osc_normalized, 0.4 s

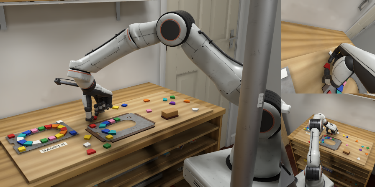R 649 374 13, 0 0 -100, 79 -62 0, 15, tips 25 41 155, 24 93 156, 9 62 105, -14 57 94, -30 56 84. Base. Camera -536 608 550, 88 -34 -33, -36 -93 -1

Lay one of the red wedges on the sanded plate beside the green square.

[0.001, -0.001, -0.032, 0.000, 0.000, 0.000, 0.80, 0.000, 0.009, 0.000, 0.000, 0.000, 0.000, 0.000, 0.000, 0.000, 0.000, 0.000, 0.000, 0.000, 0.000, 0.000, 0.000, 0.000, 0.000]
